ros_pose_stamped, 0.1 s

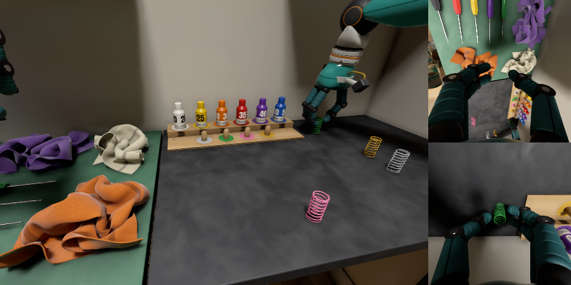R 590 -423 43, 12 0 -99, 1 100 0, 26, tips 0 -22 145, 12 21 146, -12 21 146. L 445 160 183, 34 -2 -94, 94 -6 34, 30, tips 0 24 145, 12 -24 146, -12 -23 146. Base. Head -14 29. Camera 191 -22 234, 85 -22 -48, -25 -97 0
right_pose: {position: {x: 0.5900, y: -0.4231, z: 0.0430}, orientation: {x: 0.005, y: 0.998, z: 0.001, w: 0.061}}
right_gripper: {position: 0.0264}
right_thumb: {thumb_x: 0.0000, thumb_y: -0.0224, thumb_z: 0.1452}
right_index: {index_x: 0.0115, index_y: 0.0214, index_z: 0.1463}
right_middle: {middle_x: -0.0115, middle_y: 0.0209, middle_z: 0.1462}
left_pose: {position: {x: 0.4445, y: 0.1604, z: 0.1825}, orientation: {x: 0.719, y: 0.673, z: 0.119, w: 0.126}}
left_gripper: {position: 0.0298}
left_thumb: {thumb_x: 0.0000, thumb_y: 0.0237, thumb_z: 0.1453}
left_index: {index_x: 0.0115, index_y: -0.0235, index_z: 0.1463}
left_middle: {middle_x: -0.0115, middle_y: -0.0229, middle_z: 0.1462}
base: {forward: 0.0000, left: 0.0000, turn_left: 0.000}
head: {pan: -0.248, tilt: 0.499}

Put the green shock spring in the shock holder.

right_pose: {position: {x: 0.5900, y: -0.4232, z: 0.0432}, orientation: {x: 0.005, y: 0.998, z: 0.001, w: 0.061}}
right_gripper: {position: 0.0191}
right_thumb: {thumb_x: 0.0000, thumb_y: -0.0183, thumb_z: 0.1452}
right_index: {index_x: 0.0115, index_y: 0.0173, index_z: 0.1463}
right_middle: {middle_x: -0.0115, middle_y: 0.0169, middle_z: 0.1462}
left_pose: {position: {x: 0.4446, y: 0.1602, z: 0.1826}, orientation: {x: 0.719, y: 0.673, z: 0.119, w: 0.126}}
left_gripper: {position: 0.0296}
left_thumb: {thumb_x: 0.0000, thumb_y: 0.0236, thumb_z: 0.1454}
left_index: {index_x: 0.0115, index_y: -0.0232, index_z: 0.1463}
left_middle: {middle_x: -0.0115, middle_y: -0.0228, middle_z: 0.1462}
base: {forward: 0.0001, left: -0.0001, turn_left: 0.000}
